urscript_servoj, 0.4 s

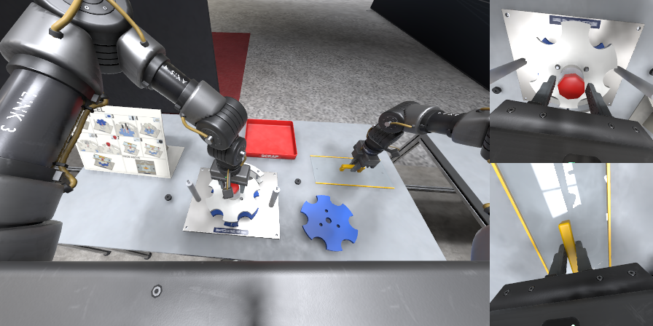R joints 90 49 -123 74 -59 9 32, 541 -494 24, 0 0 -100, -100 8 0, 18. L joints 112 -2 -123 121 -50 3 -165, 383 42 133, 0 0 -100, 22 97 0, 57. Torso joints 785. Base. Head 0 54. Camera 123 0 639, 58 0 -81, 0 -100 0
servoj([1.5787, 0.8614, -2.1424, 1.2926, -1.0224, 0.1557, 0.5532]) # right
rq_move(214) # right
servoj([1.9567, -0.0349, -2.1468, 2.1094, -0.8808, 0.0589, -2.8878]) # left
rq_move(122) # left
set_torso([0.785])
set_base([0.000, 0.000, 0.0000])
set_head([-0.0011, 0.9481])

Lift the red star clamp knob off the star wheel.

servoj([1.5784, 0.8601, -2.1428, 1.2906, -1.0236, 0.1569, 0.5536]) # right
rq_move(255) # right
servoj([1.9559, -0.0337, -2.1461, 2.1065, -0.8807, 0.0640, -2.8914]) # left
rq_move(215) # left
set_base([0.000, 0.000, -0.0002])
